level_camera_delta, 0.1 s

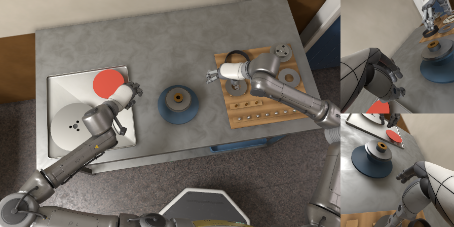R 201 1039 446, -2 100 0, -94 -2 35, 104, tips 9 -10 133, 26 112 135, 7 112 136, -11 44 71. L -155 1025 385, 18 94 29, -49 34 -80, 22, tips 15 -32 134, 25 -70 136, 6 -69 136, -11 -70 131. Base. Camera 1138, -1 95 30, 100 2 0

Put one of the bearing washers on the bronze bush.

R548518514500487500500t500499500i500500501m500500500r500500499 L500500500t500500500i500501500m500500500r500500500 B500500500
